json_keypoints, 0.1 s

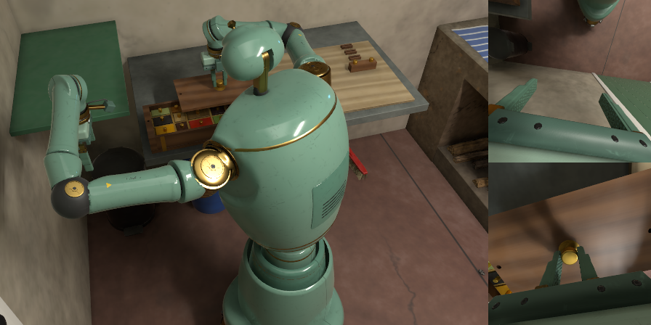R 477 -212 130, 0 0 -100, -59 -81 0, 27. L 455 348 228, 0 0 -100, -76 65 0, 110. Base. Camera -466 773 1124, 45 -53 -72, -77 -63 -2
{"right": {"points": [477.0, -212.1, 249.7, 491.0, -193.1, 129.7, 463.0, -231.2, 129.8]}, "left": {"points": [455.1, 347.5, 348.4, 405.1, 389.9, 228.7, 504.4, 306.0, 228.1]}, "base": [0.0, 0.0, 0.000]}

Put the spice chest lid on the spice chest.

{"right": {"points": [482.9, -156.5, 251.2, 494.0, -140.7, 131.3, 472.2, -171.0, 131.1]}, "left": {"points": [454.9, 347.9, 348.3, 404.9, 390.2, 228.5, 504.2, 306.3, 228.1]}, "base": [0.2, 0.1, 0.000]}
